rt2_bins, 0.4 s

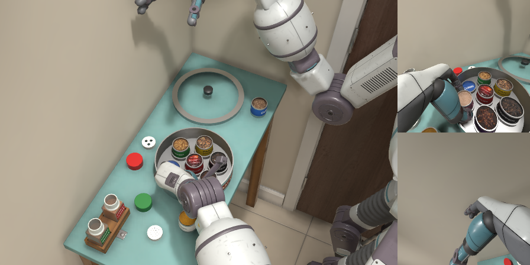R 655 -45 468, 18 98 -9, 98 -19 -11, 119, tips 21 -14 152, 30 130 154, 6 130 155. L 554 136 46, -4 -42 -90, -100 10 0, 35, tips 22 -20 153, 21 -94 155, 9 -56 79. Camera 261 769 1248, 21 -54 -81, -93 -36 0

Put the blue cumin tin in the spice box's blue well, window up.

0 128 128 128 128 128 128 0 128 128 128 128 128 128 128 128 128 127 127 142 128 128 127 180 127 127 128 128 128 128 128 129 136
